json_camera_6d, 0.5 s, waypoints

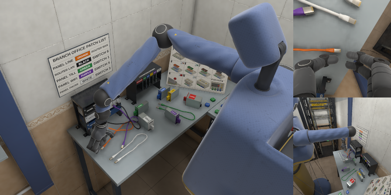R -271 278 1442, -19 76 62, -46 49 -74, 18, tips 0 -21 159, 15 20 160, -15 20 160. Base. Camera 1205, 1 -74 -67
{"arm": {"position": [-0.271, 0.278, 1.442], "rotation": [0.868, 0.427, -0.254, -0.458, 0.493, -0.740], "gripper": 0.018, "thumb": [0.000, -0.021, 0.159], "index": [0.015, 0.020, 0.160], "middle": [-0.015, 0.020, 0.160]}, "base": [0.000, 0.000, 0.000]}

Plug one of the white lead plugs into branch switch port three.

{"arm": {"position": [-0.230, 0.267, 1.408], "rotation": [0.994, -0.003, 0.106, 0.089, 0.569, -0.817], "gripper": 0.018, "thumb": [0.000, -0.021, 0.159], "index": [0.015, 0.020, 0.160], "middle": [-0.015, 0.020, 0.160]}, "base": [0.000, 0.000, 0.000]}
